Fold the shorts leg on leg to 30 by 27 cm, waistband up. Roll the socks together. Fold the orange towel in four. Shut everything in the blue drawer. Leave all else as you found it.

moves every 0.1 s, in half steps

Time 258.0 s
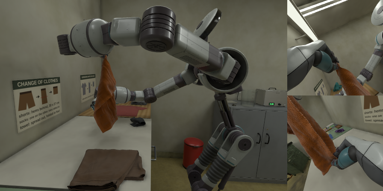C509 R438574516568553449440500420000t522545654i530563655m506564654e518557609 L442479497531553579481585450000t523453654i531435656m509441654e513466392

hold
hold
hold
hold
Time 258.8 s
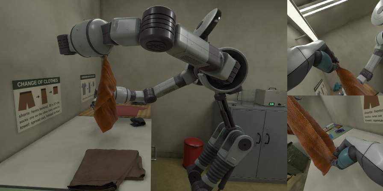C509 R438574516568553449440500420000t522545654i530563655m506564654e518557609 L442479497531553579481585450000t523453654i531435656m509441654e513466392

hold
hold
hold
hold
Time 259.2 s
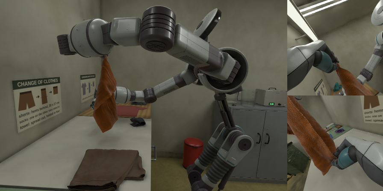C509 R438574516568553449440500420000t522545654i530563655m506564654e518557609 L442479497531553579481585450000t523453654i531435656m509441654e513466392

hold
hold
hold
R503492510503504503500 L502498493500494500500
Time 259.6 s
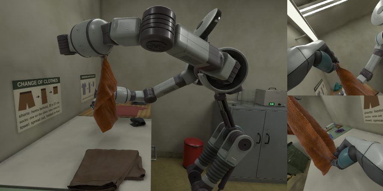C509 R438574516568553449440500420000t522545654i530563655m506564654e518557609 L442479497531553579481585450000t523453654i531435656m509441654e513466392

R505484517505508509500 L504496486500488500500
R509476524508512512500 L507494481500484500500
R512474526508514512500 L508494479499482498500
R510472528508516514500 L506494477499480498500
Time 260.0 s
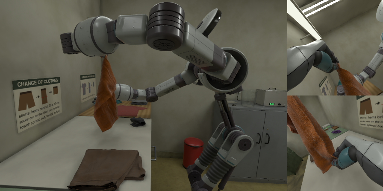C509 R440569521559561447434499425000t521545654i530563655m506564654e522557617 L443478494522553582487585448000t523453654i531435656m509441654e519466385

R511472530508516514500 L504494478499478498500
R511470530509518516500 L505496475499478498500
R512468534510518518500e534482565 L507498473499476498500
R512464534511520517500 L508498472499474498500
